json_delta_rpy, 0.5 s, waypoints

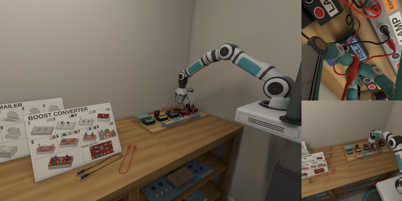R 750 -15 143, 10 -6 -99, -8 99 -7, 10, tips 0 -12 132, 102 -33 138, 8 12 132, -8 10 131, -102 -33 138. Base. Camera -198 1065 570, 75 -59 -28, -61 -79 4

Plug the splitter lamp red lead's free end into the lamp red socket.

{"arm": {"position": {"x": 50.1, "y": -69.9, "z": -9.1}, "rotation": {"roll": 3.0, "pitch": -5.6, "yaw": 36.4}, "grip": 0.04, "thumb": {"thumb_x": 0.0, "thumb_y": 1.4, "thumb_z": -0.9}, "index": {"index_x": 0.4, "index_y": 0.0, "index_z": -0.5}, "middle": {"middle_x": -0.6, "middle_y": -2.3, "middle_z": -1.5}, "ring": {"ring_x": 0.3, "ring_y": -0.3, "ring_z": -0.3}, "little": {"little_x": -0.3, "little_y": 0.2, "little_z": 0.0}}, "base": {"forward": 0.1, "left": 0.0, "turn_left": 0.0}}
